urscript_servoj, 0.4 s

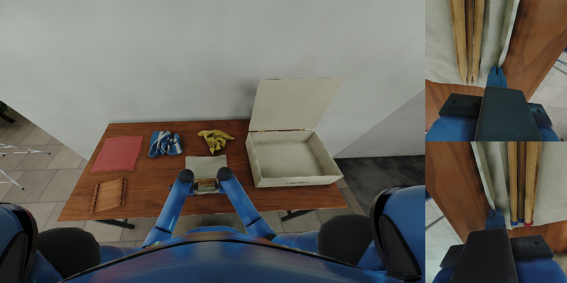R joints -27 -5 101 0 -96 -64, 368 -71 14, 0 0 -100, 100 1 0, 2. L joints -21 -8 104 0 -96 -69, 366 108 13, 0 0 -100, -100 0 0, 2. Torso joints 740. Base. Camera 102 -3 858, 60 -2 -80, -4 -100 0
servoj([-0.4630, -0.0911, 1.7675, 0.0028, -1.6770, -1.1162]) # right
rq_move(249) # right
servoj([-0.3581, -0.1398, 1.8151, -0.0006, -1.6746, -1.2093]) # left
rq_move(249) # left
set_torso([0.740])
set_base([0.000, 0.000, 0.0000])

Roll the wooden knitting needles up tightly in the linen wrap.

servoj([-0.4624, -0.0904, 1.7771, 0.0019, -1.6864, -1.1168]) # right
rq_move(245) # right
servoj([-0.3549, -0.1371, 1.8229, -0.0022, -1.6848, -1.2124]) # left
rq_move(244) # left
